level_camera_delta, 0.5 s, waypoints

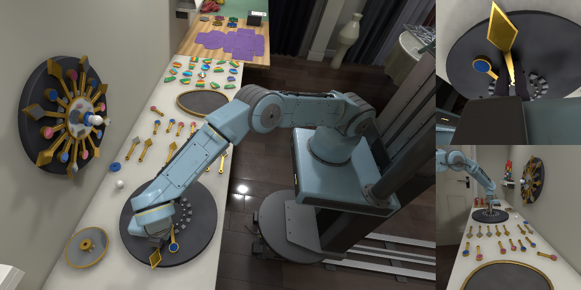R -118 682 260, -1 100 1, -99 -1 13, 9. Base. Camera 1514, 4 73 68, 100 -6 0

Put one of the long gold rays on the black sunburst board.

R501500500500499500515 B500500500
